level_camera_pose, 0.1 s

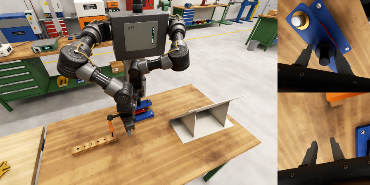R -70 642 422, 0 100 0, -37 0 93, 32. L -17 643 650, 0 100 0, 47 0 88, 53. Base. Camera 1624, -1 64 76, 100 1 0
R483660356500600500463500593032 L496661413500600500547500588053 B500500500

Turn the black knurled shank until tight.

L496661413500600500546500589053
